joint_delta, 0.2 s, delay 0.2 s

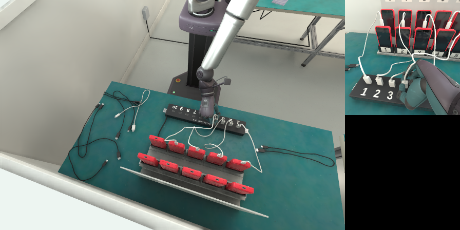R joints -39 64 -27 106 157 43 -95, 575 214 44, 12 57 -81, 98 -18 2, 0, tips 18 36 106, 19 55 108, 6 45 63, -10 43 56, -22 42 51. Torso joints 743. Base. Camera 935 135 754, -42 -18 -89, -29 96 -6

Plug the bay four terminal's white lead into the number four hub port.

R506522497503512555478500t502520487i503481486m500500500r500500500l501500501 B500500500
